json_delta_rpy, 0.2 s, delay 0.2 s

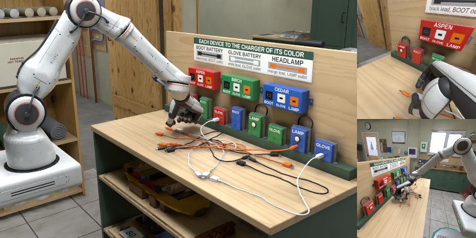R 674 59 30, -9 44 -90, 97 24 2, 8, tips 25 45 154, 26 86 156, 9 62 105, -14 57 94, -31 56 85. Base. Camera -276 -1300 570, 55 78 -30, 81 -58 -2

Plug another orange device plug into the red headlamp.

{"arm": {"position": {"x": -5.7, "y": 11.9, "z": -8.5}, "rotation": {"roll": 0.1, "pitch": 0.1, "yaw": -2.9}, "index": {"index_x": 0.0, "index_y": 2.0, "index_z": 0.8}}}
